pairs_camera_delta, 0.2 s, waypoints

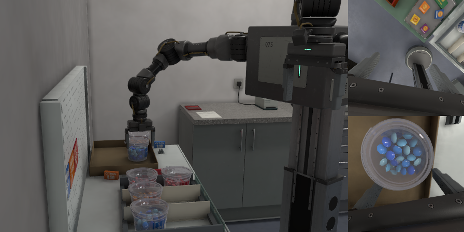R -161 137 1735, -1 97 23, 94 -7 34, 110. L 296 -36 788, -1 97 22, -57 -19 80, 110. Base. Camera 610, 1 -97 -22

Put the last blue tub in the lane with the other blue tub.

R: position x=+3 y=-19 z=-1 rotation rx=+0.0 ry=-0.2 rz=-0.1 | L: position x=+0 y=+0 z=+0 | base forward=+0 left=+0 turn_left=+0.0
